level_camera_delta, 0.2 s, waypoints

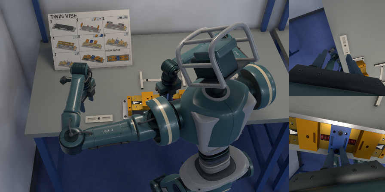R 101 1318 1127, -1 100 -1, 89 1 46, 19. L -260 1233 1034, 0 100 1, 42 -1 91, 61. Base. Camera 1409, 0 75 66, 100 1 0

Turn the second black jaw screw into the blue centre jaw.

R501500500500440501500 L500500500 B500500500
